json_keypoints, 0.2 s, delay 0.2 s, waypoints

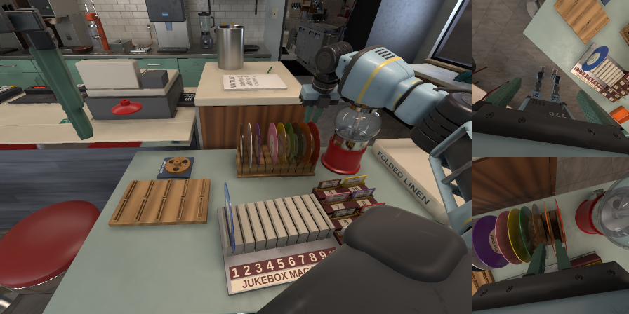R 542 -599 227, 17 -10 -98, -49 -87 0, 20. L 362 48 466, 0 0 -100, 0 -100 0, 110. Base. Head -32 38. Camera 150 -46 554, 67 -42 -62, -53 -85 0
{"right": {"points": [522.1, -587.4, 344.8, 552.0, -581.8, 227.0, 532.5, -616.4, 227.1]}, "left": {"points": [362.1, 48.0, 585.7, 362.5, -17.0, 465.7, 362.4, 113.0, 465.7]}, "base": [0.0, 0.0, 0.000], "head": [-0.560, 0.668]}

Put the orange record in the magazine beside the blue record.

{"right": {"points": [523.8, -590.5, 337.2, 554.1, -585.7, 219.6, 534.5, -620.3, 219.8]}, "left": {"points": [362.7, 48.3, 585.4, 362.7, -16.7, 465.4, 362.6, 113.3, 465.4]}, "base": [0.1, 0.1, 0.000], "head": [-0.551, 0.664]}
